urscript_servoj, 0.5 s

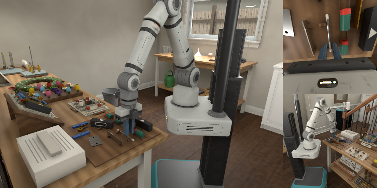R joints -48 25 123 0 31 -86, 349 323 33, 1 0 -100, -71 -70 -1, 17. Torso joints 406. Base. Camera 257 1040 459, 5 -94 -33, -100 -6 0
servoj([-0.8432, 0.4441, 2.1488, -0.0084, 0.5399, -1.4982])
rq_move(216)
set_torso([0.406])
set_base([0.000, 0.000, 0.0000])

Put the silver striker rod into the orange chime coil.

servoj([-0.8430, 0.4879, 2.1515, -0.0091, 0.4974, -1.4972])
rq_move(255)
set_base([0.000, 0.000, -0.0001])
